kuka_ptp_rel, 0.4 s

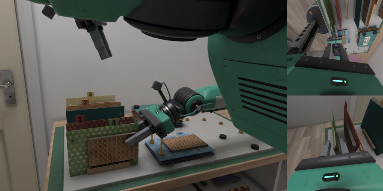R joints 57 17 -94 108 -133 25 7, 392 212 945, 0 89 -45, 100 1 2, 31. L joints 106 69 -93 122 119 -85 120, 436 262 1175, -14 -34 -93, 92 -40 1, 28. Torso joints 720. Base. Camera -116 355 1211, 91 -33 -26, -34 -94 2

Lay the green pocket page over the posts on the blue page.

R: PTP_REL {A1 -0.09, A2 -0.30, A3 0.03, A4 -0.28, A5 0.00, A6 0.12, A7 -0.02}
R: GRIP(8.0)
